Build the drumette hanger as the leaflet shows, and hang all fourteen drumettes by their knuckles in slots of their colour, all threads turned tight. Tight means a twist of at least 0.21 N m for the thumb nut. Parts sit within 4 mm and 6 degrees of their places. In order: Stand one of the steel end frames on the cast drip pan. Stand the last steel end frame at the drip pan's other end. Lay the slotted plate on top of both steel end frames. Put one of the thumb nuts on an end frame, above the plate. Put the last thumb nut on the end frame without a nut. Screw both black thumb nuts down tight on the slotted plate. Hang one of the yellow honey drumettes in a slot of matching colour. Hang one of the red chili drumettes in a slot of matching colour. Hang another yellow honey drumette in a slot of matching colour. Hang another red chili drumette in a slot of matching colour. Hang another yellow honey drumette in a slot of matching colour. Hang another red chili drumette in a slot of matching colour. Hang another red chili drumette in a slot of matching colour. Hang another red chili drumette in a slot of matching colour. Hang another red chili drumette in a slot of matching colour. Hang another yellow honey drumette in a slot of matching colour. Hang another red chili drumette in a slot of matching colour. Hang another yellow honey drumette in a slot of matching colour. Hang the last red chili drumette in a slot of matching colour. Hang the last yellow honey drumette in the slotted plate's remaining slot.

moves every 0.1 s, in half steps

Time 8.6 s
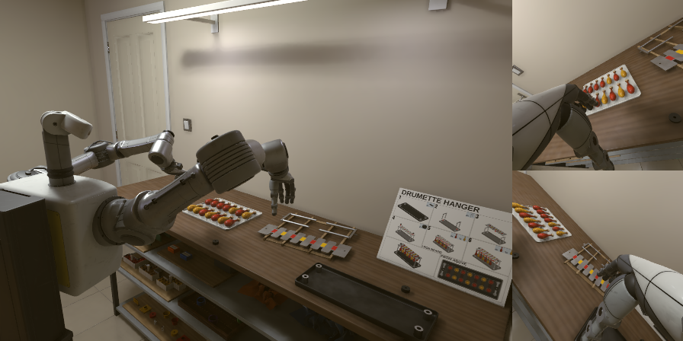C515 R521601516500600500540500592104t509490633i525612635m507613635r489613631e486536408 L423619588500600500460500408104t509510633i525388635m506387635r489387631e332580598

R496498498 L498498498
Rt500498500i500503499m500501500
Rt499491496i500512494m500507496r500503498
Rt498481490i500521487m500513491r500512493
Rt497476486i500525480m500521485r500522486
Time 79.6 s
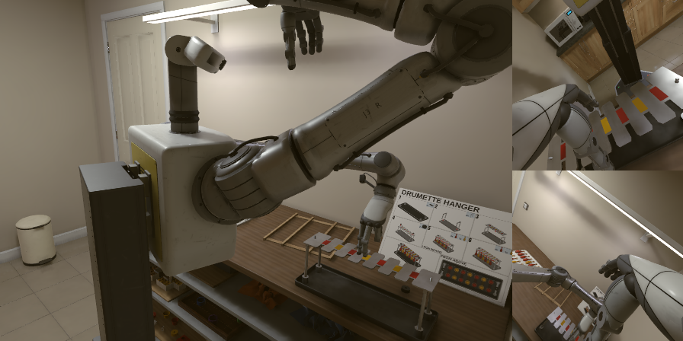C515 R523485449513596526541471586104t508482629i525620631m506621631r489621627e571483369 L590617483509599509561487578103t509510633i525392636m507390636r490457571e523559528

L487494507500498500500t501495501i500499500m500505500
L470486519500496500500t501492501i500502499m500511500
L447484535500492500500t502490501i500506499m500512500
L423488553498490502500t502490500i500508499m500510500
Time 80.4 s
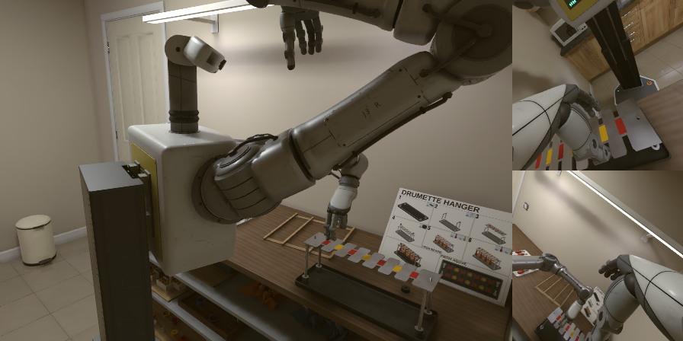C515 R523485449513596526541471586104t508482629i525620631m506621631r489621627e571483369 L564615501506599509551489585065t512490634i526407636m507411636r490457571e502561558

L392508574499482506500t502490500i500511500m500511500e395506580
L392510574497482506500t502490500i500511500m500505500e390504572
L393512576497482506500t501491500i500505500m500505500
L393512576497478506500t500498500i500505500
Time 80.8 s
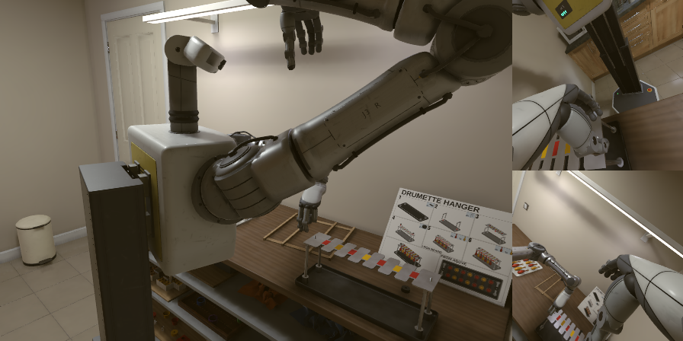C515 R523485449512596526541471586104t508482629i525620631m506621631r489621627e571483369 L543617516502600508540492591041t514478634i526420636m507421636r490457571e479562574

L395514576495474507500t500497500i500504500
L397516576495470507500t500494499i500506499m500504499r500500499
L397522576495464507500t500499500i500502500m500501500r499500500
L398530572494456505500t500500501e357478521
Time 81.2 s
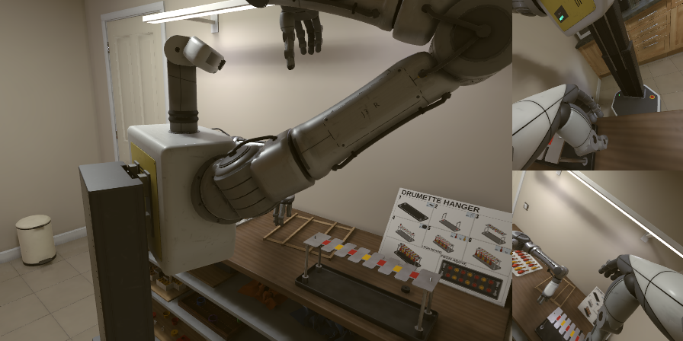C515 R523485450513596526541471586104t508482629i525620631m506621631r489621627e571483369 L522621532497600504519496598032t515474634i526425635m507425635r489457571e450560583

L398540568494456503500t500502500m500498500r500500501e360472511
L397544564496462498500
L397546560498470498500
L397544556500476498500
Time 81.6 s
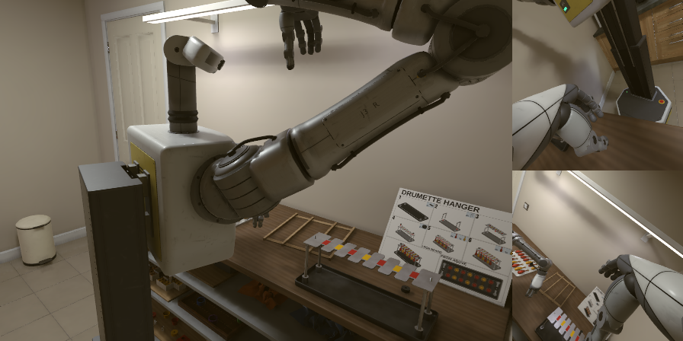C515 R523485450513596526541471586104t508482629i525620631m506621631r489621627e571483369 L501630546497600500491500600036t514475634i526424636m507423635r489457572e422554584

L395544556500478498500
L395546556500480498500
L397548556502482498500
L396548554502484498500
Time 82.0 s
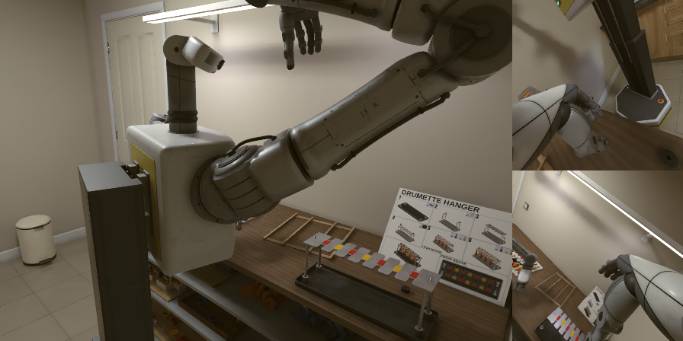C515 R523485450513596526541471586104t508482629i525620631m506621631r489621627e572483369 L479640559499600499477500597036t514475634i526424636m507423635r489457572e403545580

L404548549502486498500
L416548544502488500500
L435544532502492500500
L458538520502494500500
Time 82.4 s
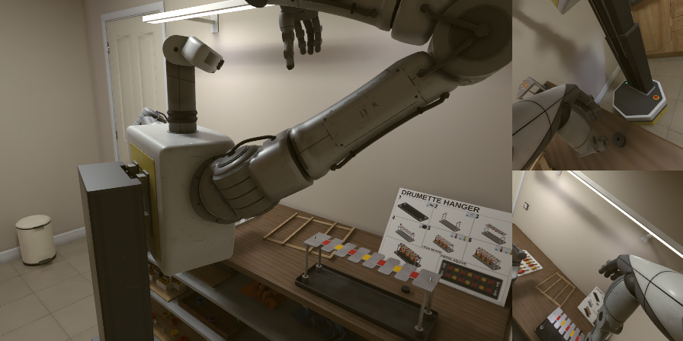C515 R523485450513596526541471586104t508482629i525620631m506621631r489621627e572484369 L462650568500600500468500595036t514475634i526424636m507423635r489457572e395542576

L479526508e502508502
hold
hold
hold
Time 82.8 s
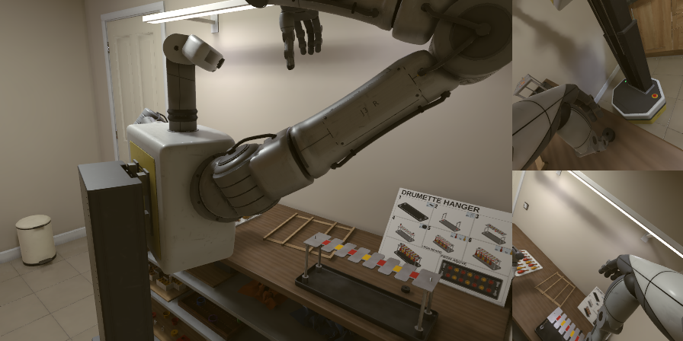C515 R523485450513596526541471586104t508482629i525620631m506621631r489621627e572483369 L459654570500600500467500594036t514475634i526424636m507423635r489457572e395542577

hold
hold
hold
L502498496
hold
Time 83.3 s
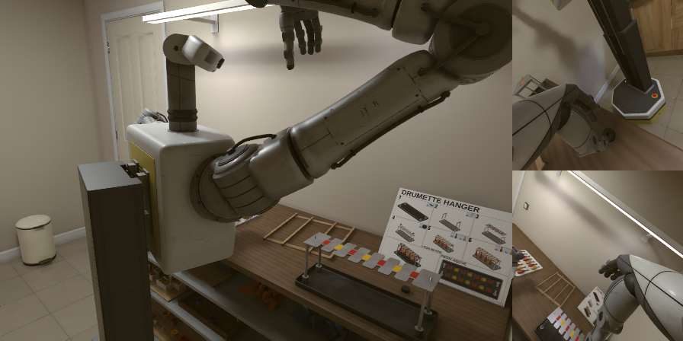C515 R523485450513596526541471586104t508482629i525620631m506621631r489621627e572483369 L459654570500600501467500594036t514475634i526424636m507423635r489457572e395542577

hold
hold
L500512500
L500528504
L502536504
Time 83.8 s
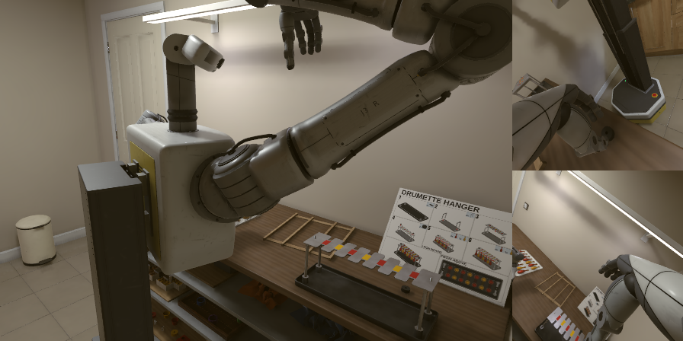C515 R523485450513596526541471586104t508482629i525620631m506621631r489621627e572483369 L459657570500600501467500594036t514475634i526424636m507423635r489457572e396545577

L502536502t500499500i500503499m500501500
L500532500500500502500t501496500i500506499m500505500
L500524498t501492500i500505500m500508500
L500512496500500500500t501496500m500505500
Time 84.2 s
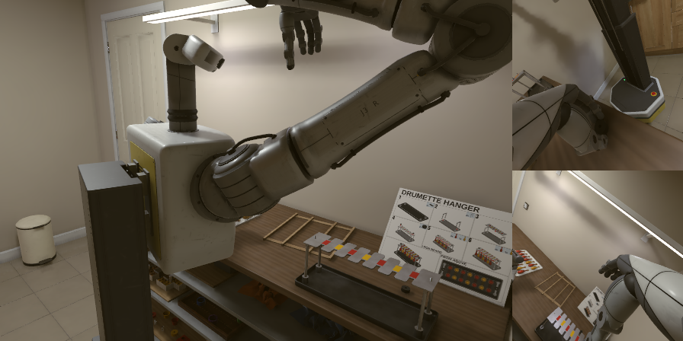C515 R523485450513596526541471586104t508482629i525620631m506621631r489621627e572483369 L460664571499600500467500594027t515472634i526429635m507428635r489457572e398551578

Lt500497500i500503500m500505500
Lt500498500i500504500
hold
Lt500499500i499500500
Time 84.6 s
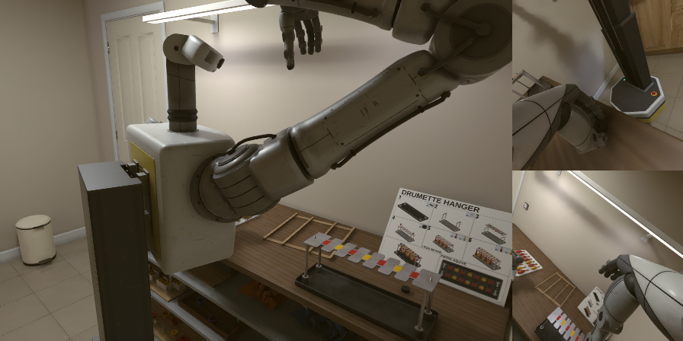C515 R523485450513596526541471586104t508482629i525620631m506621631r489621627e572483369 L460665571500600500467500594022t515470634i526431635m507432635r489457572e398552578

Lt500494499i499502499m500502499r500499498
Lt501490497i499504498m500504498r500500497
Lt501490497r500500497
Lt500493498i500504499m500504499r500500497
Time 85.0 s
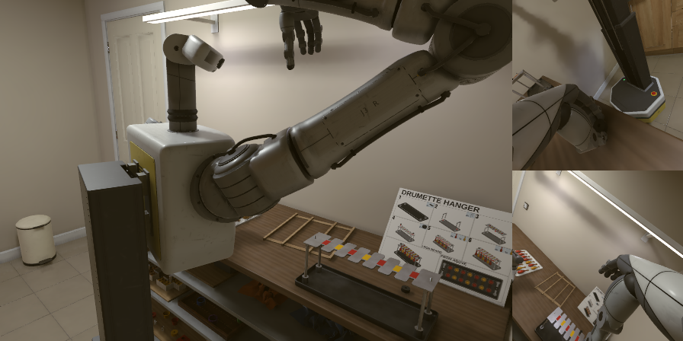C515 R523485450513596526541471586104t508482629i525620631m506621631r489621627e572483369 L460665571500600500467500594020t516468633i525431635m507432635r489457569e398552578

Lt500494499r500500497
L500492498t500494499r500500497
L502472498t500493499r500500497
L508448495
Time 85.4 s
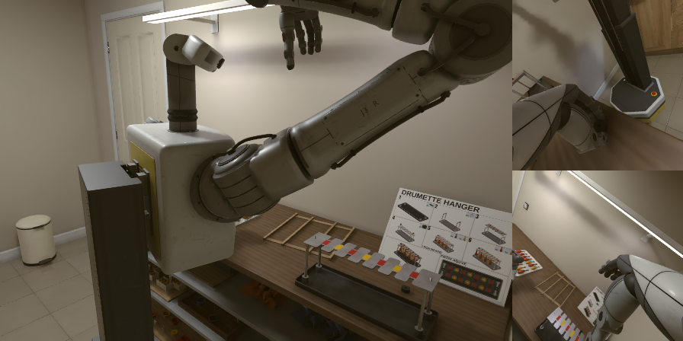C515 R523485450513596526541471586104t508482629i525620631m506621631r489621627e572483369 L460663571500600500467500594020t515469634i526431635m507433635r489457565e397550577

L529436487504496502500t500493498r500499497
L554434481508492503500
L586434472511490505500
L603436466513488507500t500493498r500499498
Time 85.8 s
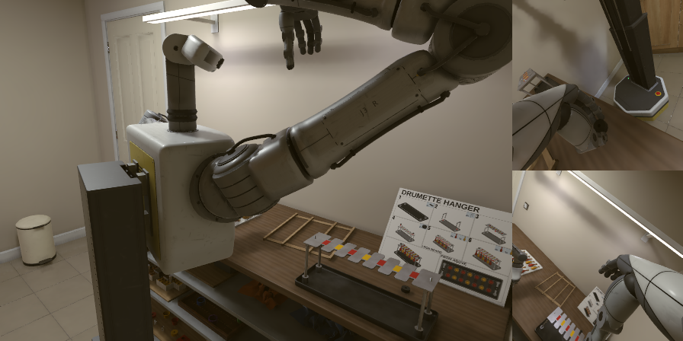C515 R523485450513596526541471586104t508482629i525620631m506621631r489621627e572483369 L470649568497600505463494593020t515469634i526431635m507433635r489456562e399544578

L613440463513484507500
L615444463514482505500e558520521
L615446463512480505500t500492498i499504499r500499499
L615448459513480507500t500493499
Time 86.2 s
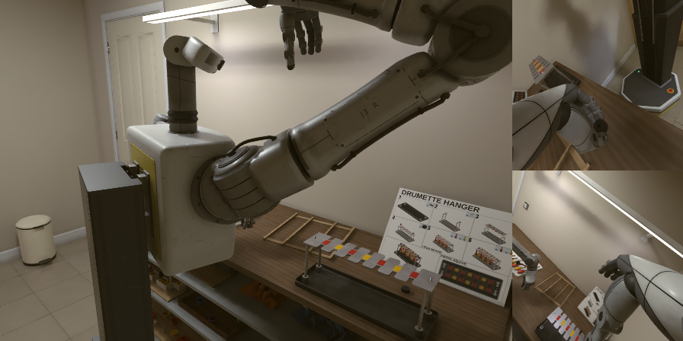C515 R523485450513596526541472586104t508482629i525620631m506621631r489621627e571484369 L494638561491599514453483587020t515468634i526431635m507433635r489455561e410548582

L615450457513476507500t500493499
L617452457511474507500t500492498
L616452453509468507500t500492498
L614452449507462505500t500493498
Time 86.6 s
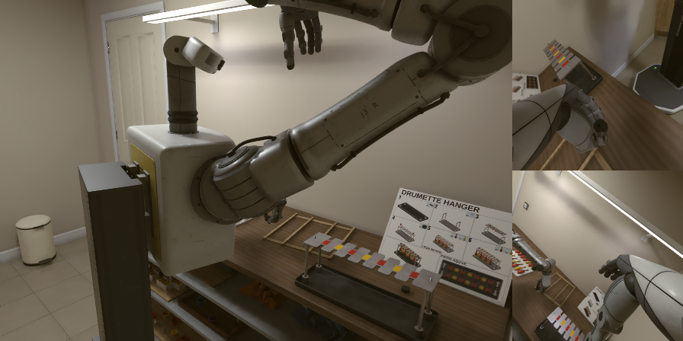C515 R523485450513596526541471586104t508482629i525620631m506621631r489621627e571483369 L518628553482597519439474575020t515468634i526431635m507433635r489454560e431556585

L607456440504456502500t500492498
L600458431502452496500t500491498i499505499
L587462416497450490500t500489497m499505498
L574466405492450483500t500489497
